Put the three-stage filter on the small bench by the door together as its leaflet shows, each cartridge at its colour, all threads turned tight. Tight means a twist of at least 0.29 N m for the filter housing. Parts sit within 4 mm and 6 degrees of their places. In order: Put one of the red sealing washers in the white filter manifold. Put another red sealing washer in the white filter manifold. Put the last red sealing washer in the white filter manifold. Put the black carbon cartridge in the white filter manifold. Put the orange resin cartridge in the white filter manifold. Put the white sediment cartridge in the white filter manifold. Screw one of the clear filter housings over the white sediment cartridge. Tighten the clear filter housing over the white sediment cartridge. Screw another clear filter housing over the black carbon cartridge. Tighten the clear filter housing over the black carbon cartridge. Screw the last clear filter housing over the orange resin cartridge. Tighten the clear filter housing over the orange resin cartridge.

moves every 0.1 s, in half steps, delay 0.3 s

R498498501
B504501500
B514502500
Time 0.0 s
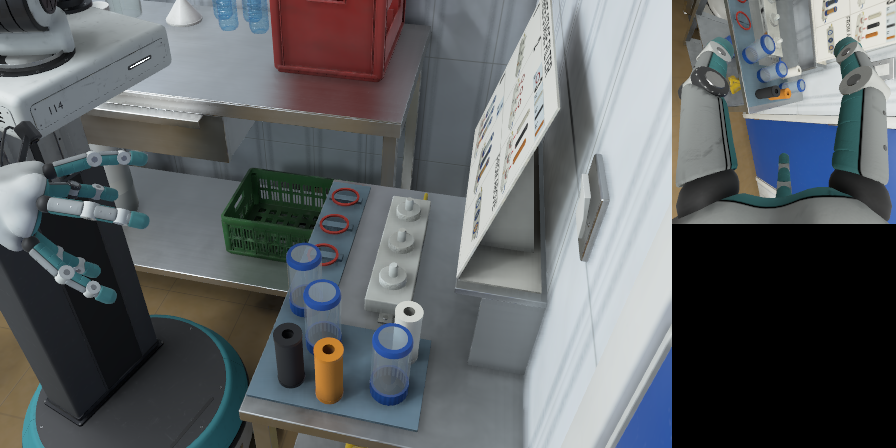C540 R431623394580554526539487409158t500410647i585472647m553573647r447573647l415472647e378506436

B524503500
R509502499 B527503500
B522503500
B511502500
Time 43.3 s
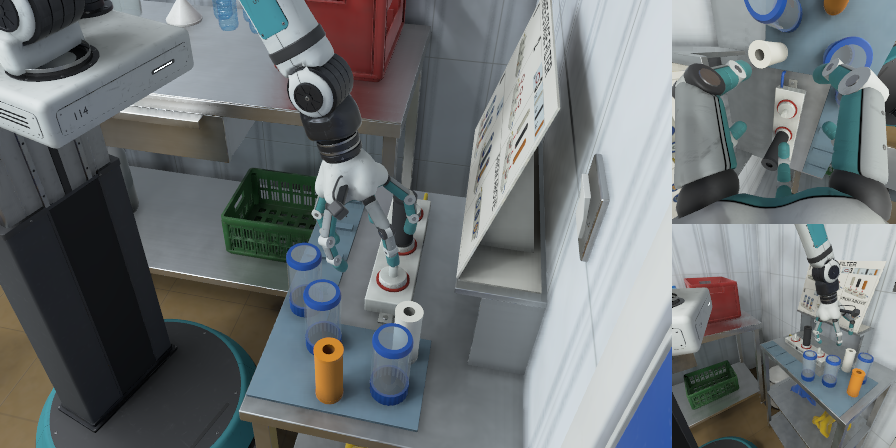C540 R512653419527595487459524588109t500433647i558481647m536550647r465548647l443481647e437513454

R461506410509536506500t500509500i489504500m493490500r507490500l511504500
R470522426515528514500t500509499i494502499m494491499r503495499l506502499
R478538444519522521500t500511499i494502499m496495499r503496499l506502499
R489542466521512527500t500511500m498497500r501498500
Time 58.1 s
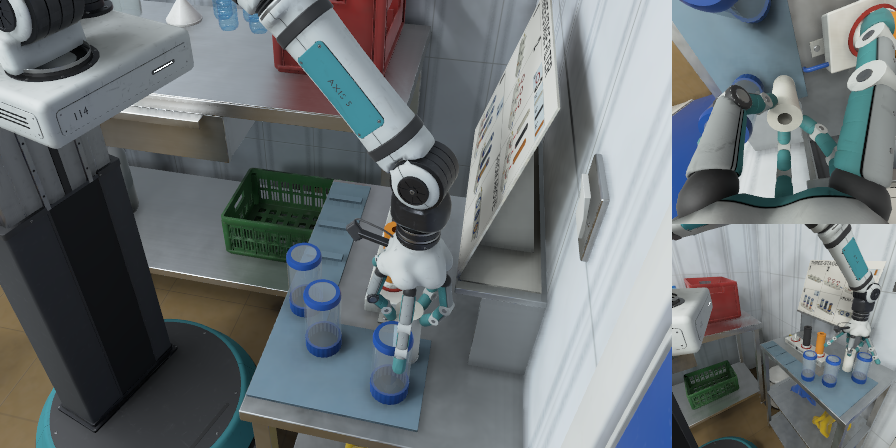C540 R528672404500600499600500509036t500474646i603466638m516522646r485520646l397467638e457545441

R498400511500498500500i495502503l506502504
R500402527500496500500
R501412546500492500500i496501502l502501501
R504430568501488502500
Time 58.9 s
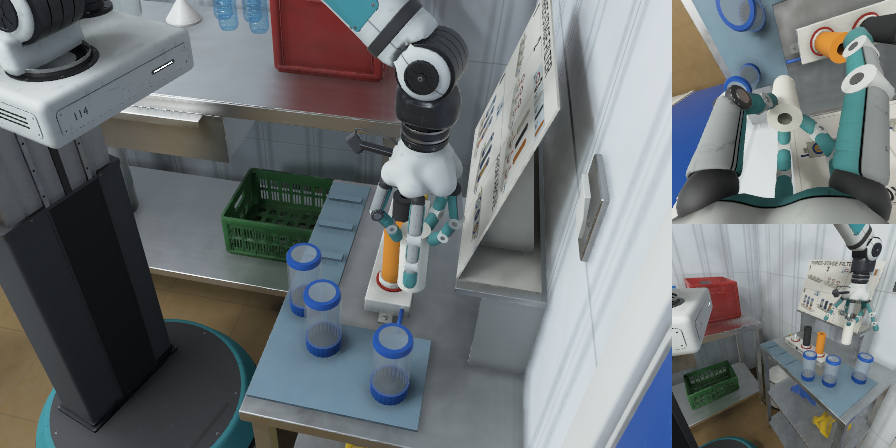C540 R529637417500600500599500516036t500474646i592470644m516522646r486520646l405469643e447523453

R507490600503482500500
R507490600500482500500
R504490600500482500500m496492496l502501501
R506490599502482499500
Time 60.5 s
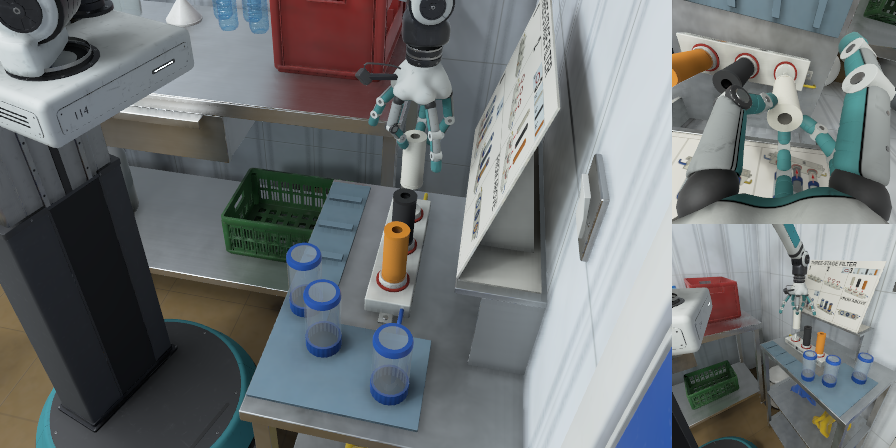C540 R536651486499600500583501556036t500474646i589471645m516522646r486520646l411471645e456527482

hold
hold
R496498498
R496500498
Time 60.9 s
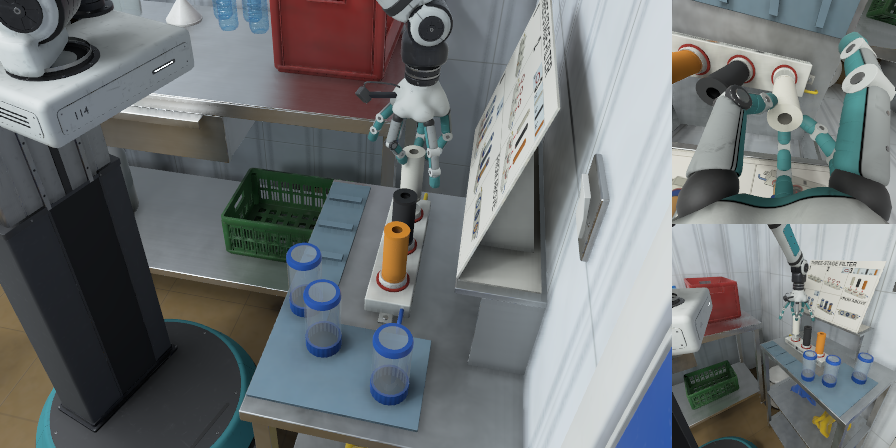C540 R536657486500600500583500556036t500474646i589471645m516522646r486520646l411471645e457529482

R496504498
R496506498
R496506498
R497506500
R497506500
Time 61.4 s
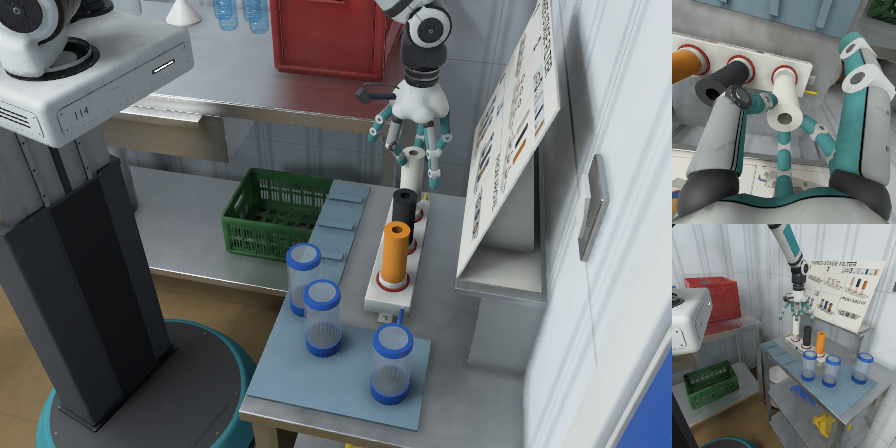C540 R536657486500600500583500556036t500474646i589471645m516522646r486520646l411471645e457530482

R497506500
R497506500
R497508500
R497508500
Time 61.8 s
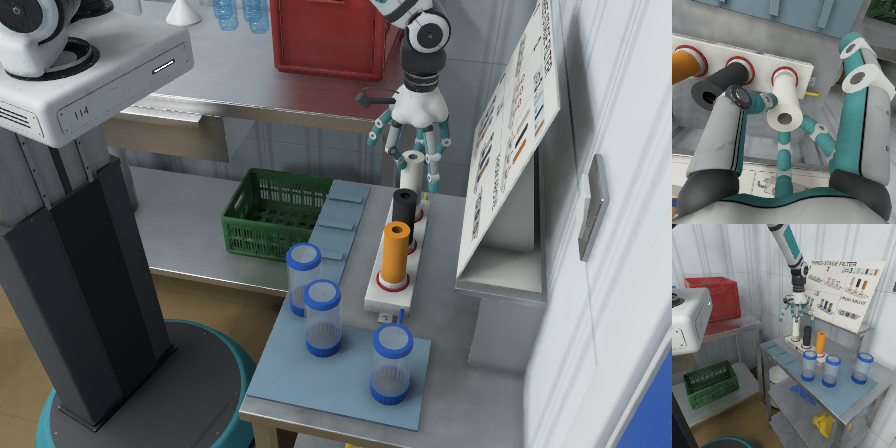C540 R536659485500600500583500556036t500474646i589471645m516522646r486520646l411471645e458531482

R497506500
R497506500
R496506498
R496506498
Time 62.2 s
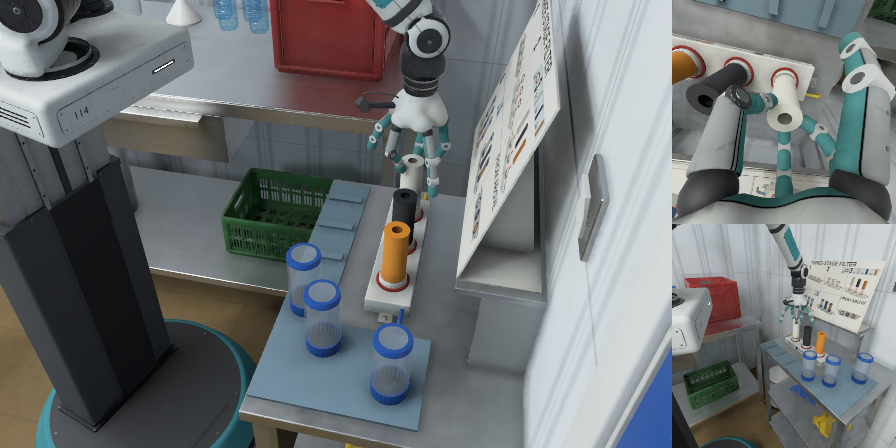C540 R536662486500600500583500556036t500474646i589471645m516522646r486520646l411471645e459532482

R497506500
R497504500
hold
hold
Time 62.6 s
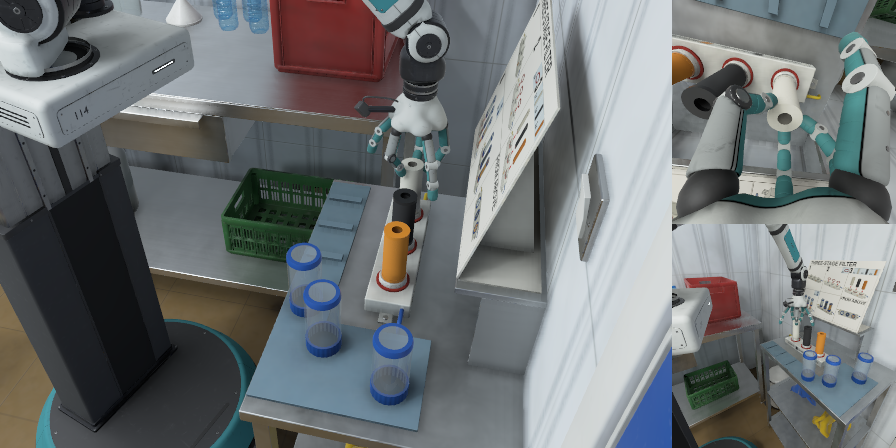C540 R536664485500600500583500556036t500474646i589471645m516522646r486520646l411471645e460533482

Rt500508497m497494498r503494498
Rt500502499m499498499r501498499
R497498500t500499500m500501500r500501500
R496496501
R496486501t500499500m501501500r499501500
R497474500
R497454500t500497500m502502500r498502500
R497444500i502500499l498499499
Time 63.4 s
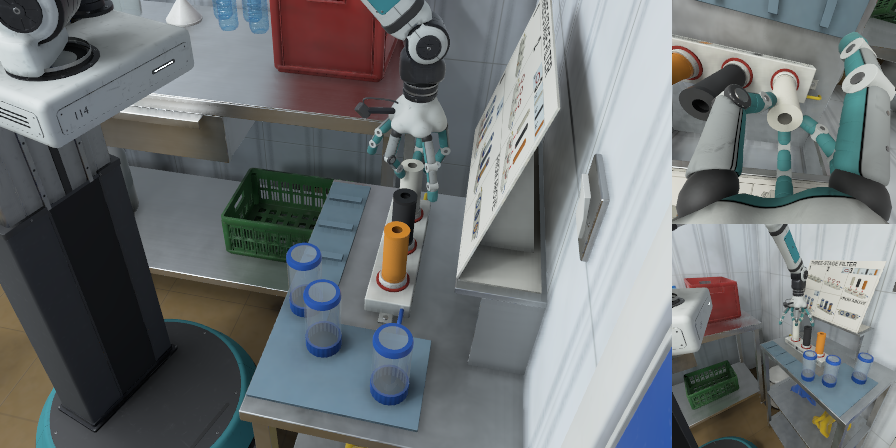C540 R536664486500600500583500556039t500472647i589471645m517524646r485522647l411471645e459533482

R497452500i511496494r497503500l488496493
R497468500i516495491l484495491
R499482498l484495490
Ri512496491l488496491
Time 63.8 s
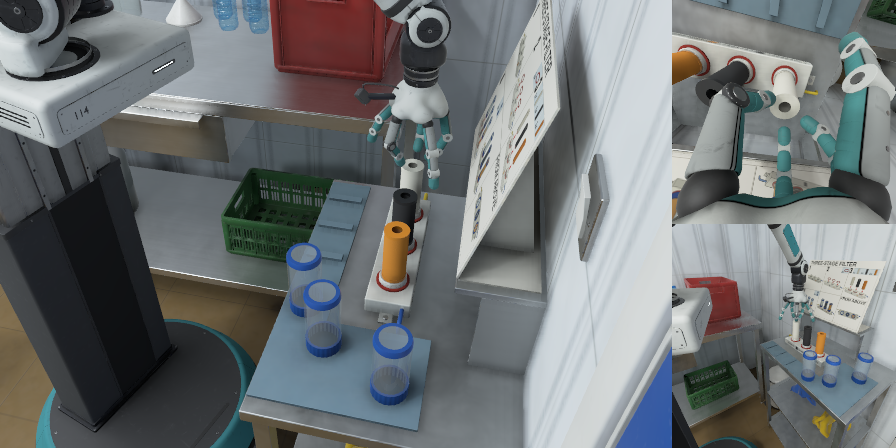C540 R536654486500600500583500556044t500469647i590471644m518525646r483523647l410471645e456527482

Ri509497492r500501500
Rl494498494
Rt500499500r500501500l497499497
Rt500491503i498501502m505507503r495507503l501500500
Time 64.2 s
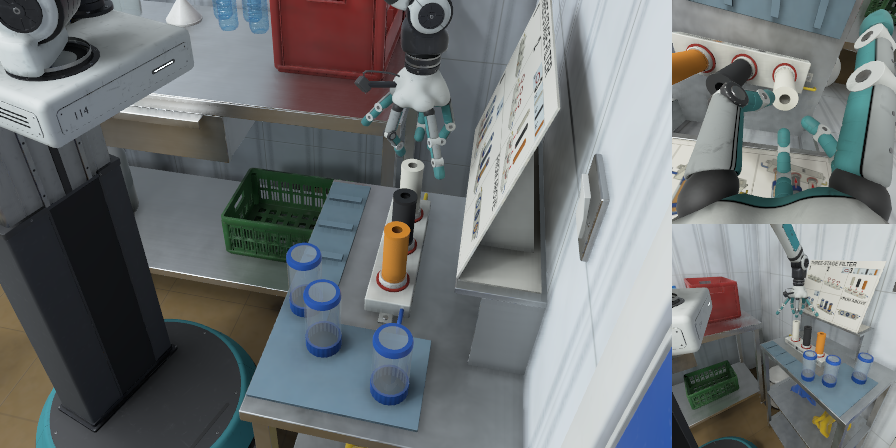C540 R536651486500600500583500556046t500469647i607465635m519526646r482525647l393465634e455526482

Rt500472506i489504509m516522506r484522505l509503506
Rt500458504i480507514m526536503r473537503l516505510
Rt500453497i477507514m529540497r471540497l517505509
Rt500468495r479529495l512504505
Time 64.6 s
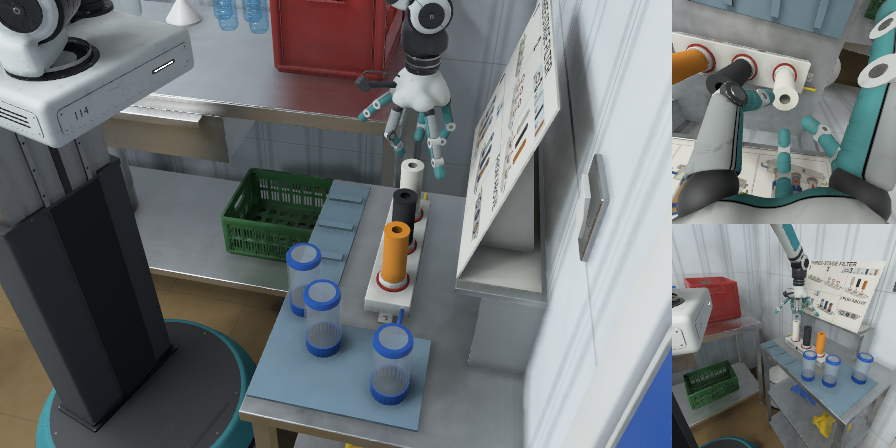C540 R536652486500600500583500556055t500464648i610464631m521529648r479529648l395466636e455526482

Rt500480494r489515495
hold
Rt500496499
Rt500500501
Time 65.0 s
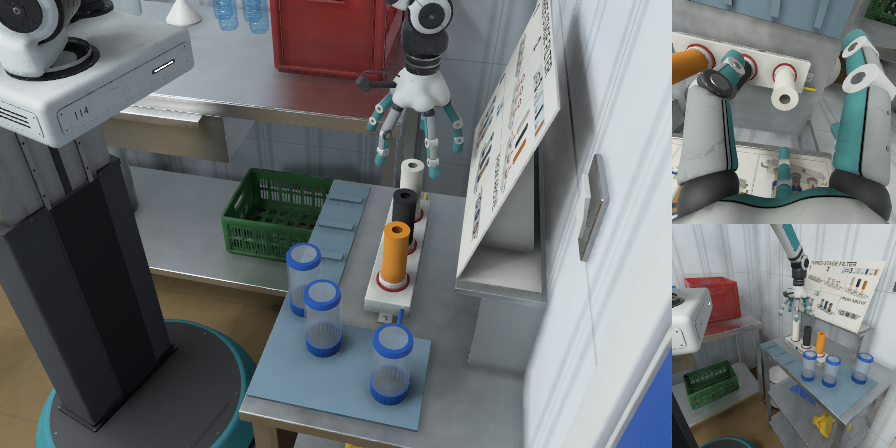C540 R536652485500600500583500556155t500415648i588471646m550569648r450570648l415472649e455526482

R496498498500500497500t500507501i498501500m499499500r501499500l501500499
R490494492500494483500t500511500i494502500m497496500r503496500l504501500
R480492485499486471500t500511500i492503500m495493500r505493500l507502500
R466492473496474466500t500509499i490503500m494492500r506492500l509503500
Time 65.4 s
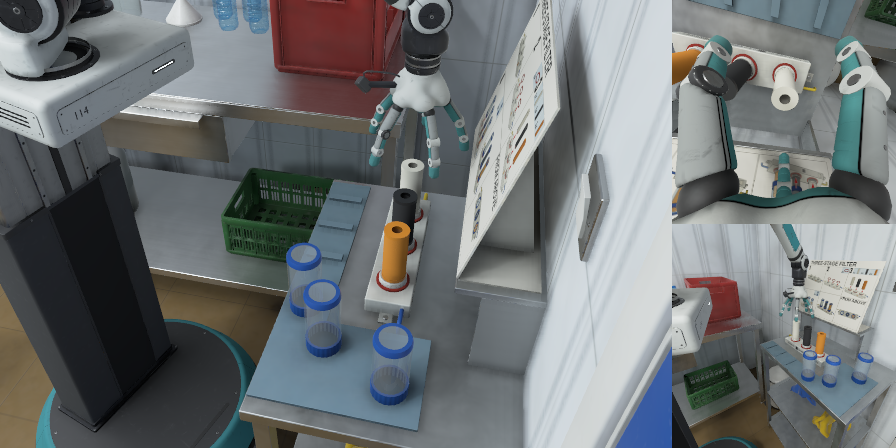C540 R536652486500600500583500556158t500409646i586472646m552572647r448573647l415473647e455526482

R457496457491462467500t500507500i490503500m494491500r506492500l510503500
R446500440487448478500t500506500i490503500m494491500r506492500l510503500
R436506430480438492500t500504500i490503500m494491500r506491500l510503500
R433510425478434503500t500504500i489504500m493491500r506491500l510503500
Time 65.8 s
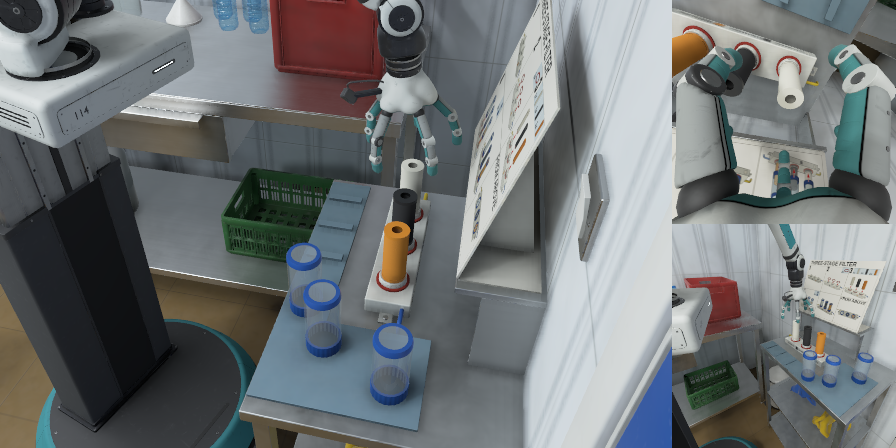C540 R532651481521598500571485568141t500423647i576475647m546564647r453564647l424475647e445516479

R430510425477432509500t500505500i489504500m493491500r506491500l510503500
R432510423478432511500t500507500i489504500m493491500r506491500l510504500
R430512425479430512500t500508500i489503500m493491500r506491500l510504500
R429512423480430514500t500508500i489503500m493491500r507491500l511504500
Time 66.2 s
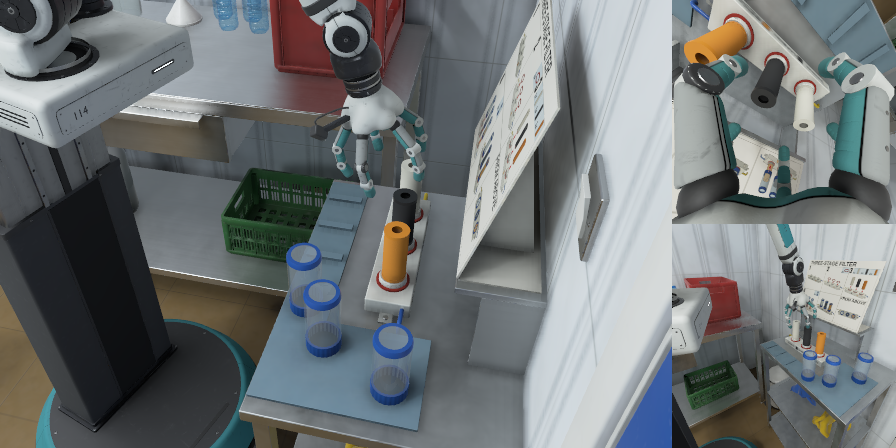C540 R519653466526596498531494595120t500429647i564479647m539553647r461554647l436479647e439511472

R430510422482430513500t500508500i489504500m493490500r507491500l511503500
R433510425484430511500t500509500i495502500m497496500r506492500l510503500
R435510428485434510500t500509500i495502500m497496500r503496500l505501500
R445508439491444511500t500509500i497501500r502497500l504501500
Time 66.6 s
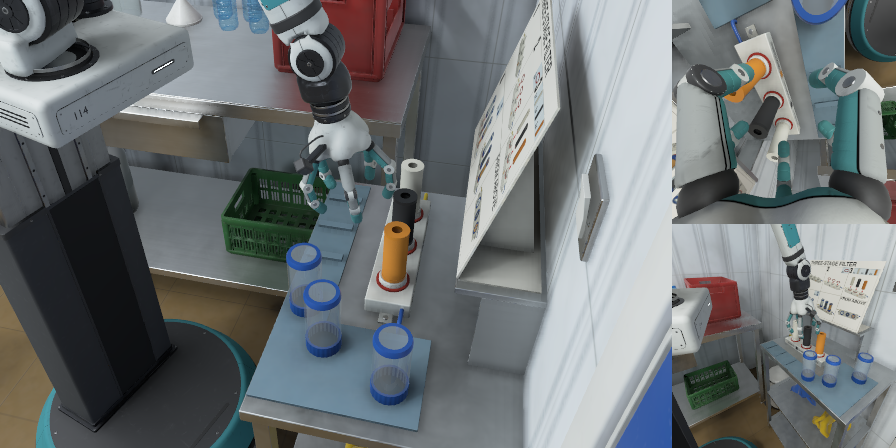C540 R503655449519598495478509597097t500438647i551483647m531543647r468544647l448483647e435509465

R456508451496454515500t500505500i497501500
R471508466502468520500t500505500
R483508480507482524500t500503499i496501499m498496499r503496499l504502499
R491504491506492515500t500506499i491503498m495492498r506492498l509503498
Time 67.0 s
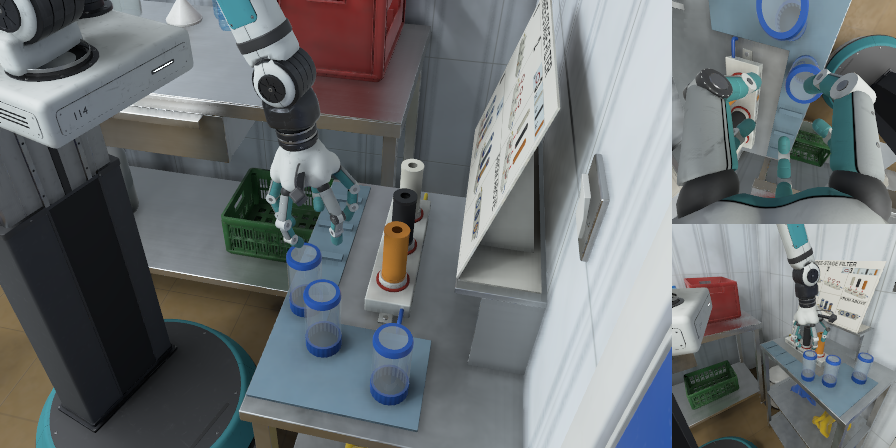C540 R491658436514599495439513579083t500448647i546485647m528539647r472539647l454485647e433509459

R493500497502498506500t500502500i500500499m500499500r500500499l500500499
Ri502499500m501502500r498502500l498499500
hold
hold
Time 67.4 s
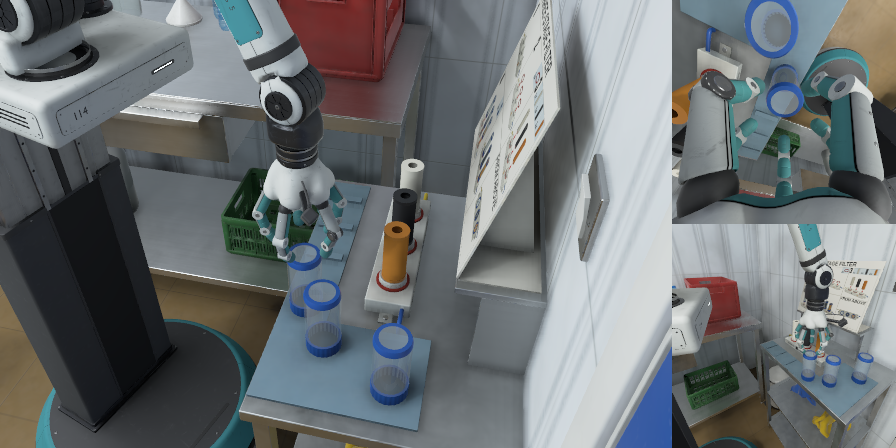C540 R487660431501600500426500567070t500454646i540487646m525534646r476533646l460487646e435512455

hold
R499500498
R500500500
hold
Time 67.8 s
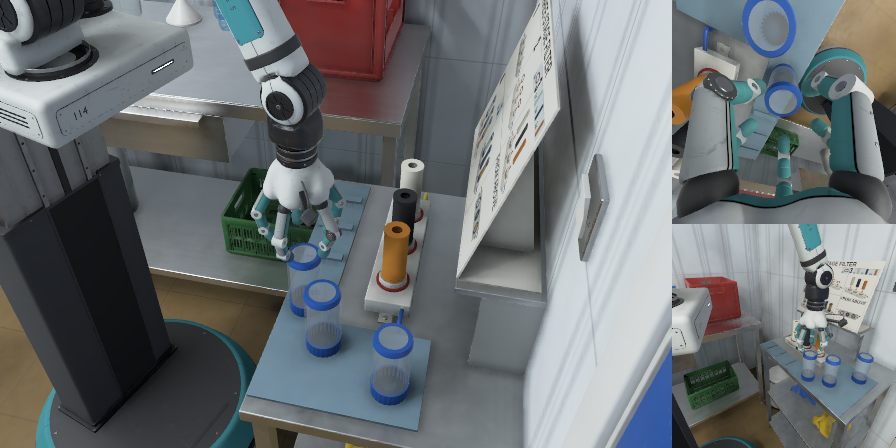C540 R487659431500600500426500567075t500454647i543486646m527537646r473537646l457486646e435512455

hold
hold
R497512500t500504499i498501500m498498500r502498500l503501500
R497524500t500506499i496501500m497496500r503497500l504502500
R499534498t500505500r503497500
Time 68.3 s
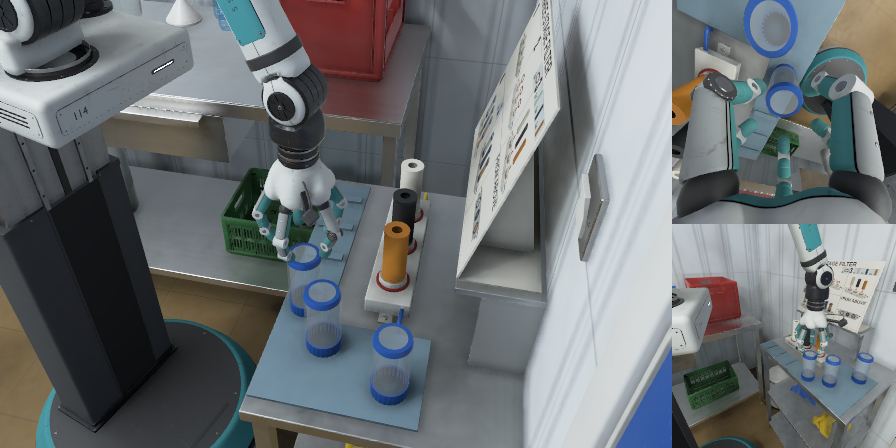C540 R487660431500600500426500567076t500454647i543486646m527537646r473537646l457486646e436512455

R499536498t500504500i496501500m498496500r503497500l504501500
R497530500t500504500i496501500m498496500r502497500l504501500
R497518500t500504500i496502500m498496500r502496500l504501500
R497508500t500504500m497497500r502496500l504501500
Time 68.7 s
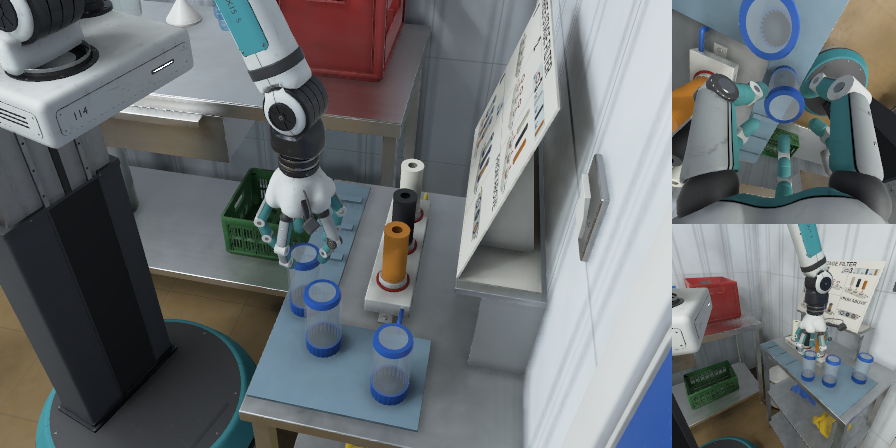C540 R487665431500600500426500567068t500459646i540487646m524534646r475534646l460487646e439515453

R497502500t500504500i497501500m497497500r502497500l504501500
Rt500504500i497501500m497497500r503497500l504501500
R497500500t500504500i497501500m499499500r503497500l504501500
Rt500499500i497501500m500501500r500501500l499500500
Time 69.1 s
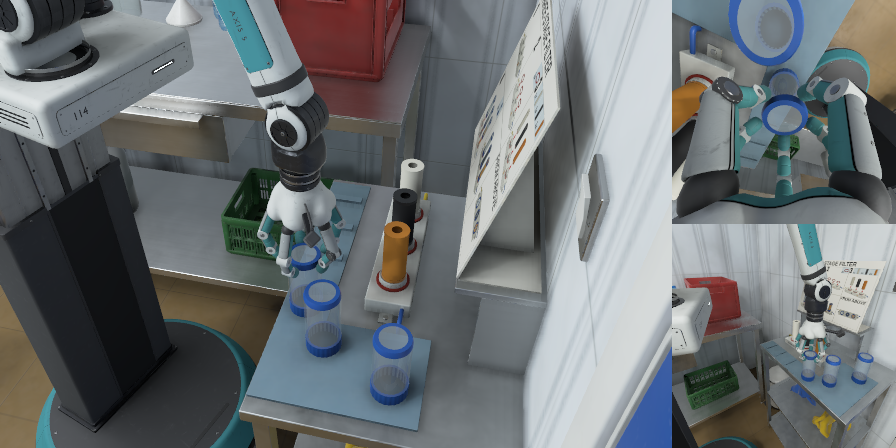C540 R487670431500600500426500567058t500464646i536488646m522530646r478530646l465488646e442518452

Rt500501500i500500501m499499500r500499500l501500500
R497498500t500505499i495502499m495493498r504494498l506502498
R497488500t500510497i489504496m492488496r508489496l513504496
R497472500t500512496i485505494m490486494r510486494l516505494
R500444503r509487494l515505494
R503420508500498500500
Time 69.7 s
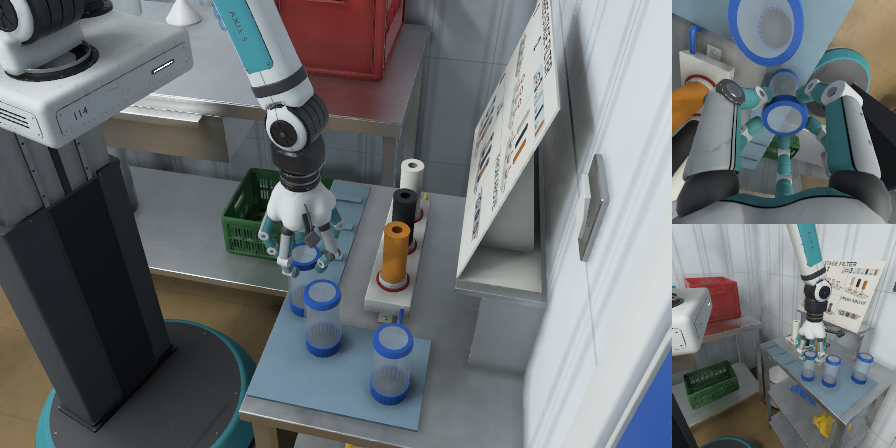C540 R487669431500600500426500567054t500466647i534489647m521529647r479529646l467489646e441518452

R513408518500494500500
R523408530500492500500
R538416544500488500500
R549430556501484502500
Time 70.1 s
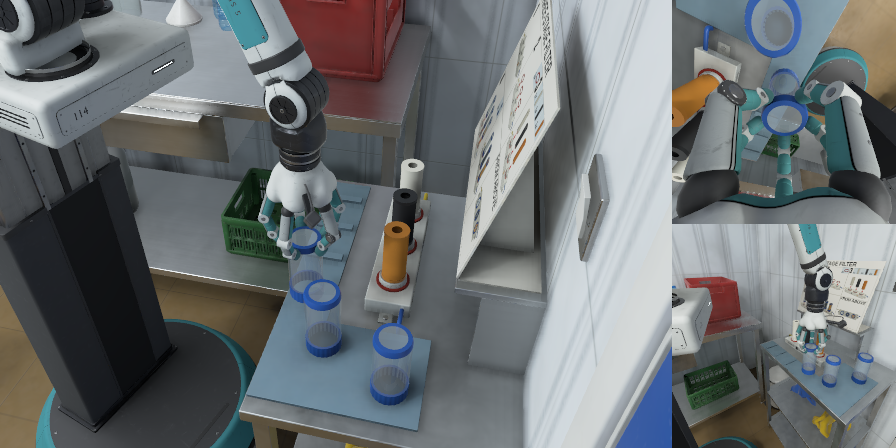C540 R488656432500600500425501566052t500467647i533489646m521528646r480528646l468489646e433509458

R558446565501482502500
R561456570502480499500
R562462574502480499500
R562464574502480499500
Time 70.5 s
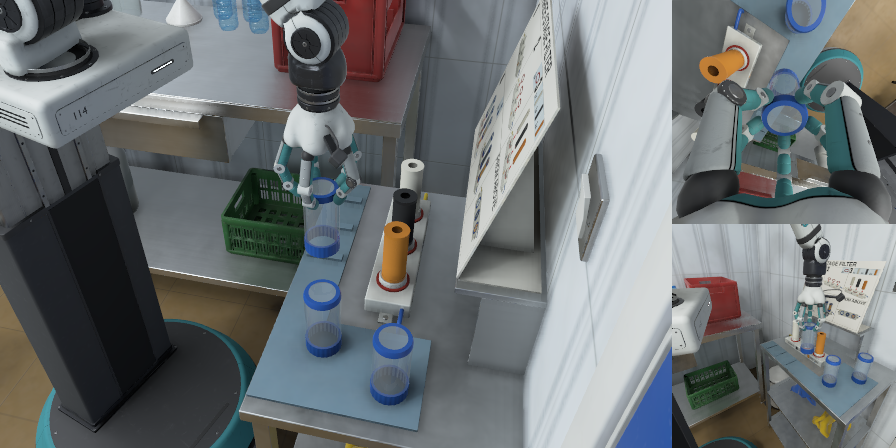C540 R498639443500600499419500559052t500467647i533489646m521528646r480528646l468489646e429505466

R563466573502480499500
R563466573502480499500
R563466576500480500500
R563466576500480500500
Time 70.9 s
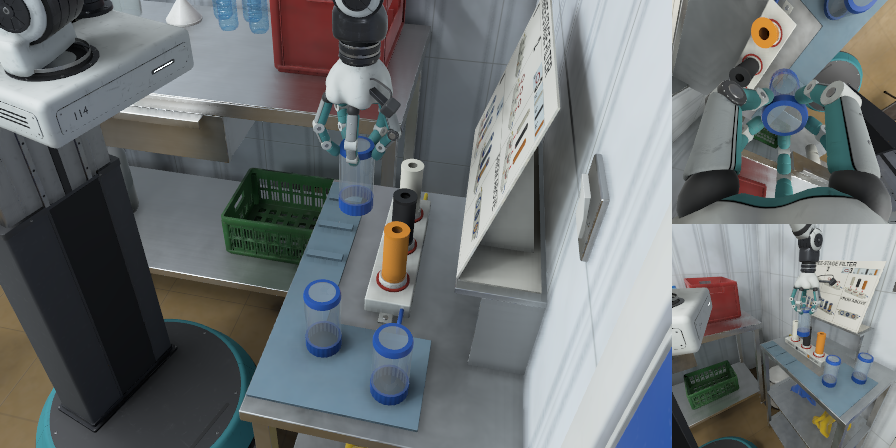C540 R513631459500600500411500545052t500467647i533489646m521528646r480528646l468489646e433507472

R563468573502478499500
R560476568502480499500
R542508549502486499500
R522538528502492499500
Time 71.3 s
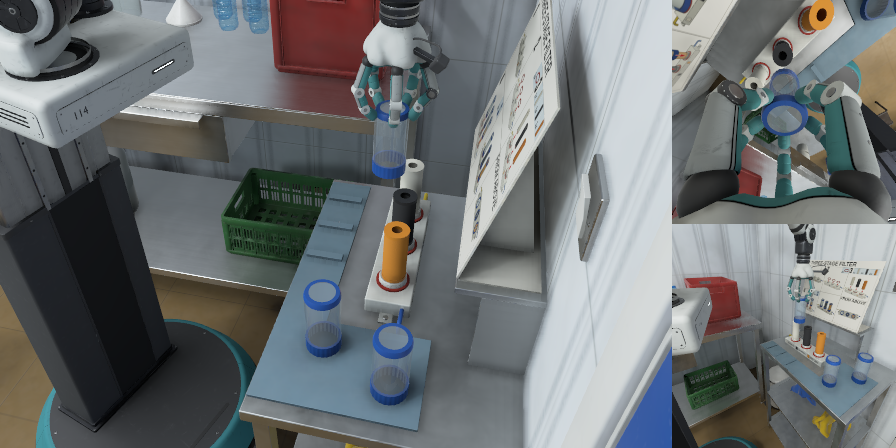C540 R528624476500600499405500531052t500467647i533489646m521528646r480528646l468489646e440511478

R507542510
R498530501
R494514499
hold
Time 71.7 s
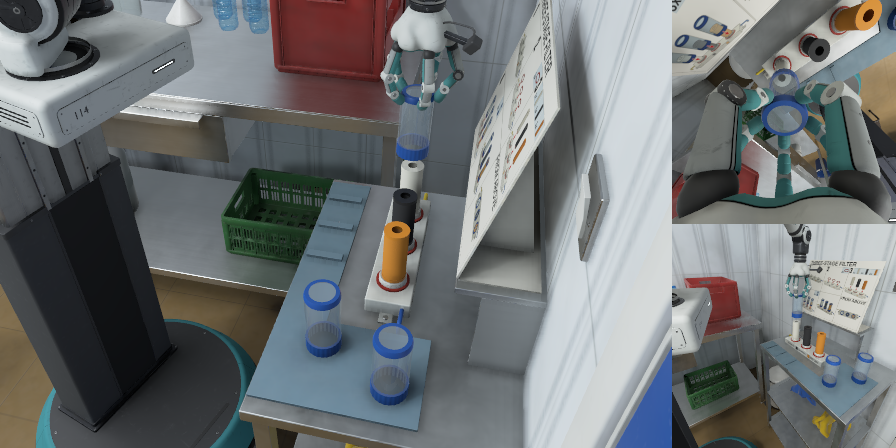C540 R536628486500600500402500521052t500467647i533489646m521528646r480528646l468489646e447517481

hold
hold
hold
hold
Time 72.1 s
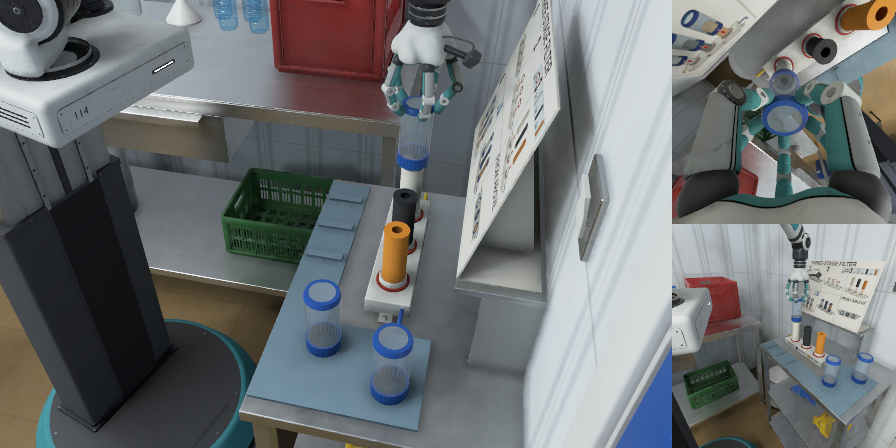C540 R536631486500600500402500521052t500467647i533489646m521528646r480528646l468489646e447518481

R496496498
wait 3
R497506500
R497518500
R497532500
R497544500
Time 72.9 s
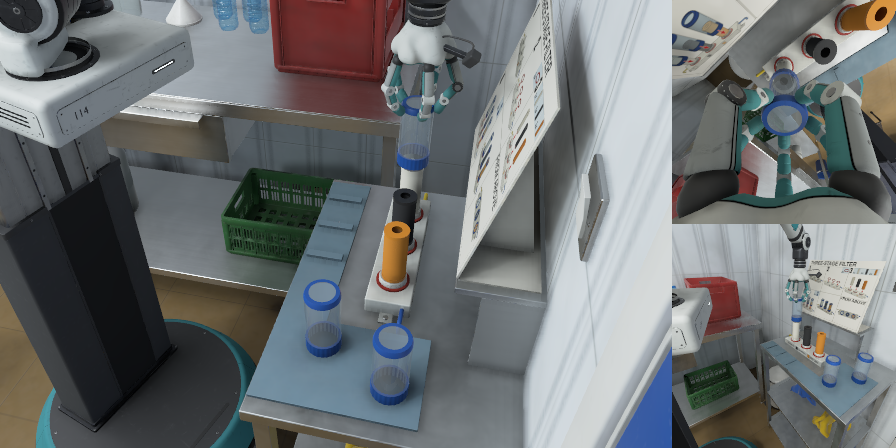C540 R536632486500600500402500521052t500467647i533489646m521528646r480528646l468489646e447518481

R497560500i487504495m490488494r509488495l513506495
R497572500
R497574500
R497564500
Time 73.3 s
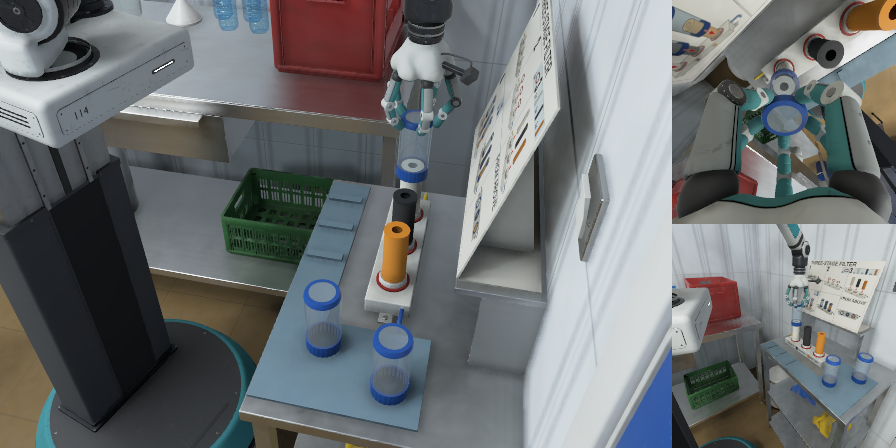C540 R536642486500600500402500521052t500467647i533489646m521528646r480528646l468489646e451522482

R497546500
R496528498
R496518498
R496512498
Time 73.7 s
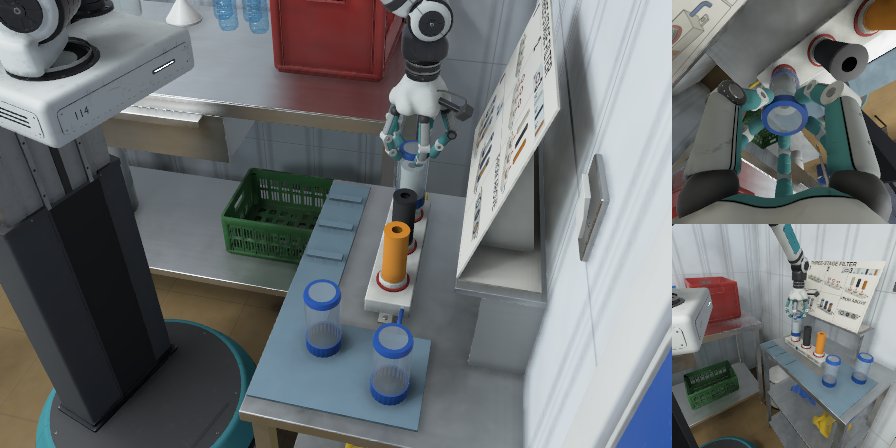C540 R537657486500600500402500521052t500467647i532489646m521528646r480528646l468490646e457529482

R497506500
hold
hold
R496498498500514500500
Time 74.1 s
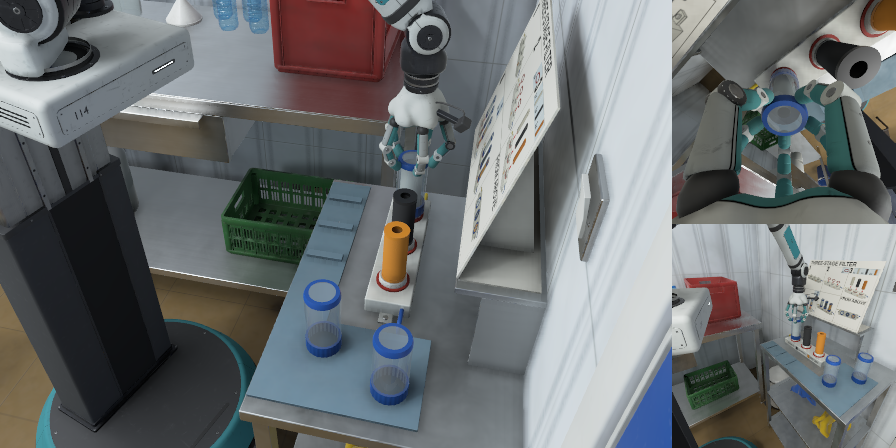C540 R536660486500600501402500521052t500467647i532489646m520528646r480528647l468490646e458531482

R496498498500530500500t500511495r509487494l514505494
R496498498500550500500
R496498498500570500500
R497498500500588500500
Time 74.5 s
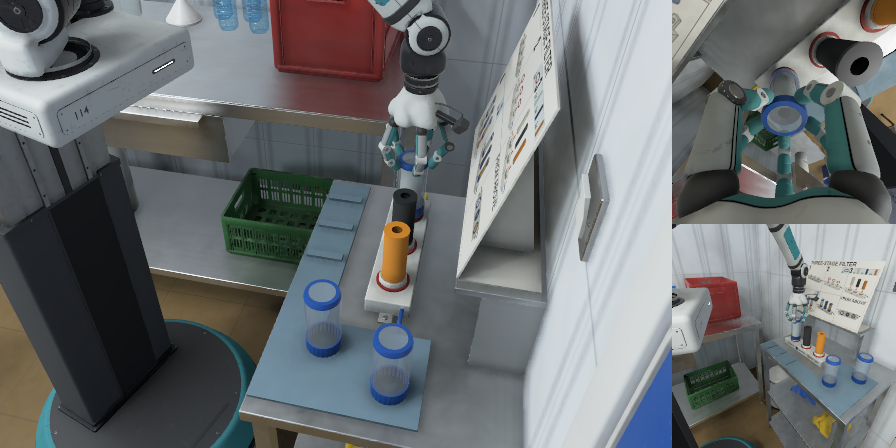C540 R536660486500600500405500532052t500467646i532489646m520528646r480528647l468490646e458531482

R497498500500598500500
R497498500500602500500
R497498500500602500500
R497498500500602500500
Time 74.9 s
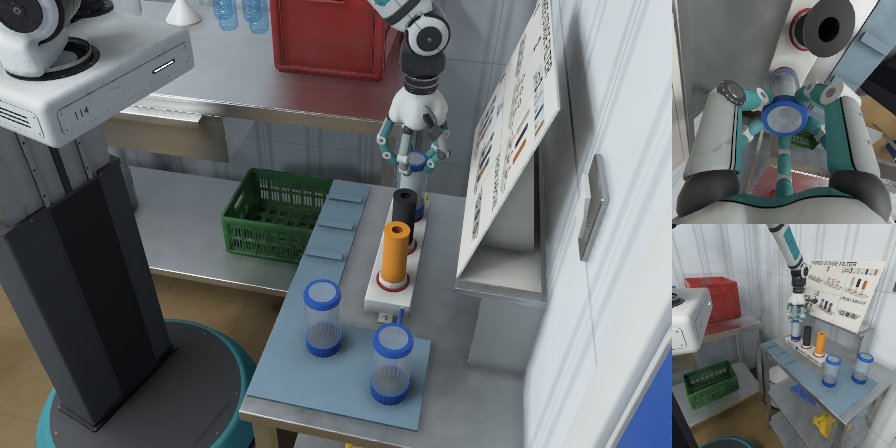C540 R536660486500600500443500582052t500467646i532489646m520528646r480528646l468490646e458531482

R497498500500602500500
R497498500500602500500
R497498500500602500500
R499498498500602500500
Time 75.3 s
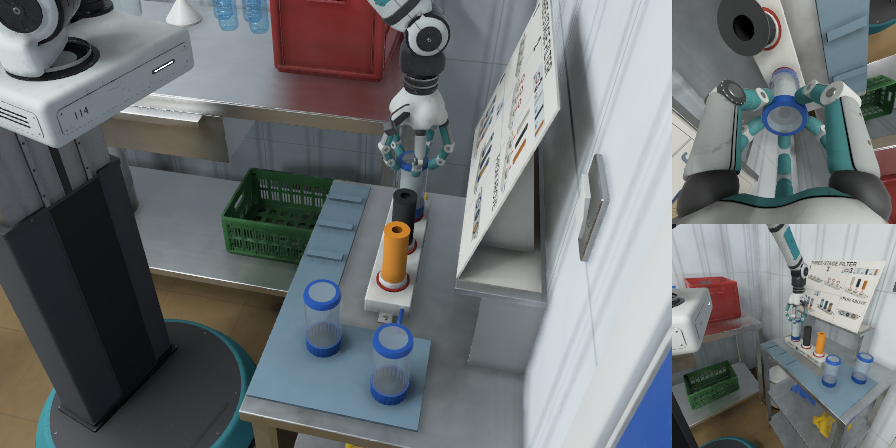C540 R536661486500600500517500598052t500467646i532489646m521528646r480528646l468490646e458531482

R499498498500602500500
R499498498500602500500
R499498498502602499500
R499498498502604499500i488505495m488489494r507487494l514504495
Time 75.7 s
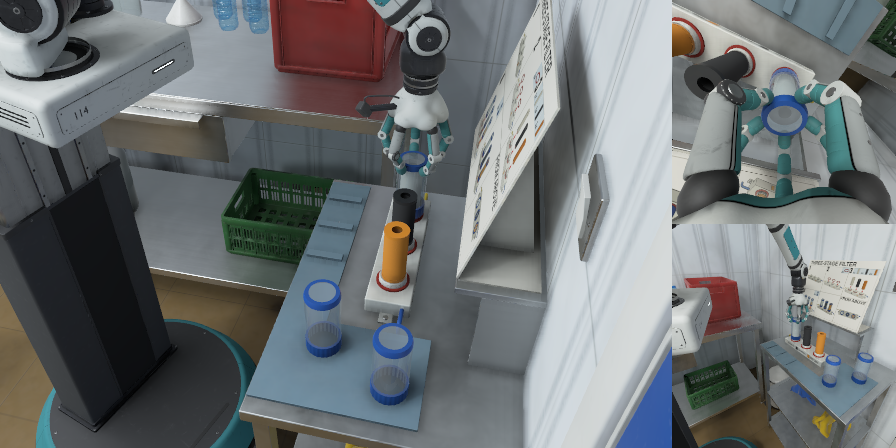C540 R536661486500600500582500558052t500467646i532489646m521528646r480528646l468490646e459531482

R499498498500604500500
R499498498500602500500
R499498498500602500500
R499498498500602500500
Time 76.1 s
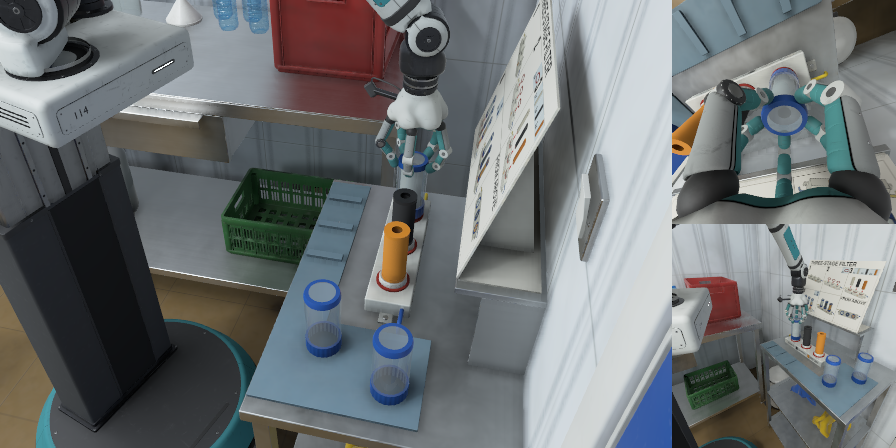C540 R536661486500600500600500492052t500466646i533489646m521528646r480528646l468489646e459531482

R499498498499602498500
R499498498499602498500
R499498498502602499500m490488495l514506495
R498498497502602499500
